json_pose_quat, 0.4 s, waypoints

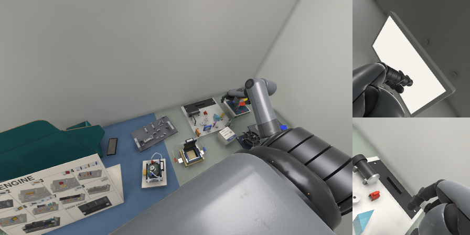R 408 -577 984, 0 1 -100, 99 13 0, 56, tips 17 -5 124, 28 91 125, 6 44 75, -13 40 67. L 368 298 1714, 26 -60 76, -39 -78 -48, 96, tips 17 13 122, 29 -106 123, 6 -107 125, -18 -107 121. Base. Head -30 54. Camera 113 -36 1575, 51 -29 -81, -50 -87 0
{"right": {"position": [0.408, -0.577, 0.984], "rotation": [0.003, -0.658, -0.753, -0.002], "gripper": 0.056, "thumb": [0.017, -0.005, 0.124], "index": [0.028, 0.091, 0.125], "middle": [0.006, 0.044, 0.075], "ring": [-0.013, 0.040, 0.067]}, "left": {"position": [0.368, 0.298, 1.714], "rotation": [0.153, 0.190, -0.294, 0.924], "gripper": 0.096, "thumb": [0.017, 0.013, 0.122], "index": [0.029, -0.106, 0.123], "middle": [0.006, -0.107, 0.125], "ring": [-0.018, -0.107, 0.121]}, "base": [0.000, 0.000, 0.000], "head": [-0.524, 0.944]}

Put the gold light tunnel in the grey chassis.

{"right": {"position": [0.417, -0.578, 0.927], "rotation": [0.002, -0.658, -0.753, -0.001], "gripper": 0.036, "thumb": [0.017, 0.009, 0.123], "index": [0.026, 0.073, 0.125]}}
